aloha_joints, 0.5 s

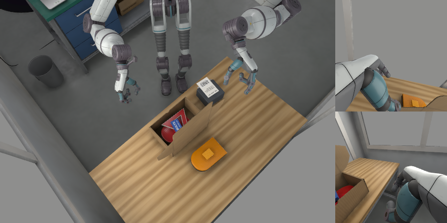R joints 11 38 -8 134 10 -74 87, 578 -263 125, 40 42 -82, 73 -68 0, 17, tips 24 32 134, 25 84 136, 9 54 93. L joints 55 55 -37 133 21 -90 121, 678 242 333, 59 -41 -70, -57 -82 0, 52, tips 21 -8 153, 21 -107 155, 9 -54 93. Torso joints 517. Base. Camera 1175 -63 1287, -39 -2 -92, 9 99 -5
[0.960, 0.960, -0.640, 2.327, 0.364, -1.565, 2.119, 0.44, 0.021, -0.008, 0.153, 0.021, -0.107, 0.155, 0.009, -0.054, 0.093, 0.192, 0.656, -0.145, 2.335, 0.167, -1.288, 1.512, 0.14, 0.024, 0.032, 0.134, 0.025, 0.084, 0.136, 0.009, 0.054, 0.093, 0.517, 0.000, 0.000, 0.000]

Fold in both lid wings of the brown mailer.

[0.963, 0.957, -0.642, 2.327, 0.362, -1.569, 2.118, 0.44, 0.021, -0.008, 0.153, 0.021, -0.107, 0.155, 0.009, -0.055, 0.092, 0.190, 0.657, -0.143, 2.334, 0.170, -1.284, 1.512, 0.14, 0.024, 0.032, 0.134, 0.025, 0.084, 0.136, 0.009, 0.054, 0.092, 0.517, 0.000, -0.080, 0.117]
